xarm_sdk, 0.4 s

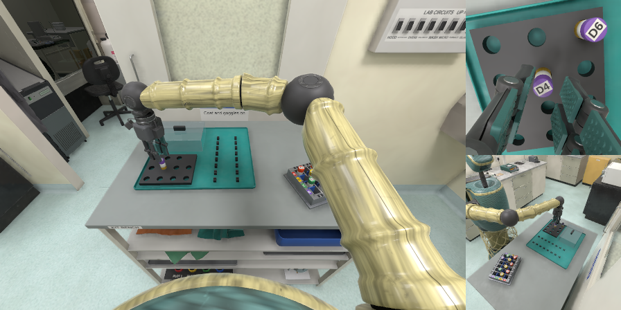R 593 398 98, 0 0 -100, 97 -25 0, 29. Head 11 42. Camera 133 16 554, 73 14 -66, 19 -98 0
arm.set_servo_cartesian([592.6, 398.2, 97.9, -180.0, -0.1, 75.7])
arm.set_gripper_position(223)
head.move(10.7, 41.6)

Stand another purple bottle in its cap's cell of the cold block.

arm.set_servo_cartesian([593.0, 398.2, 83.3, -180.0, -0.1, 75.7])
head.move(10.8, 41.6)
